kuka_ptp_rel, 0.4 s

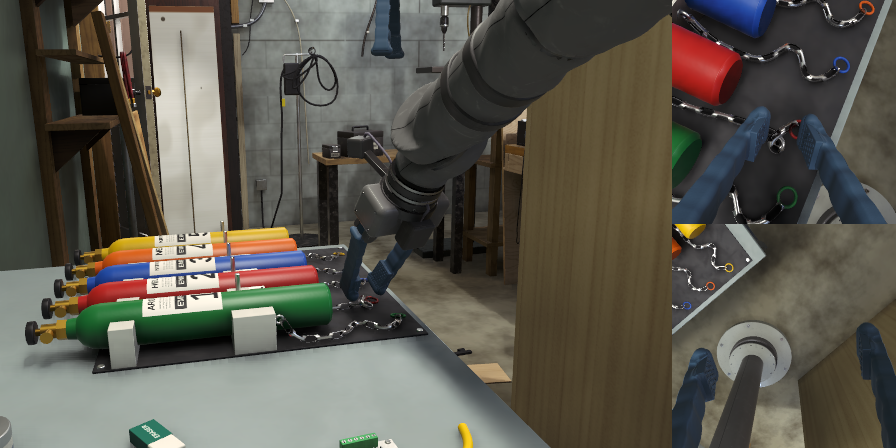R joints 134 -11 115 98 21 88 104, 440 -501 1142, 0 0 -100, -35 -94 0, 124. L joints 87 7 -115 87 -118 36 -162, 537 -168 836, 23 -53 -82, -92 -40 0, 26. Camera 655 577 1089, -11 -97 -23, -99 11 -2

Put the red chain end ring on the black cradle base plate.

L: PTP_REL {A1 5.46, A2 3.62, A3 1.25, A4 6.85, A5 1.71, A6 2.69, A7 0.46}
